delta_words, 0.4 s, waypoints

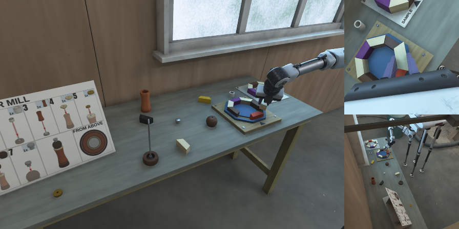R 472 526 888, 17 84 51, 95 0 -31, 27. Base. Camera 617, 1 57 82, 100 -2 0

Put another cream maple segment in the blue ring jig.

R right 1 down 4 near 2 tipaway 0 close 27 B500500500
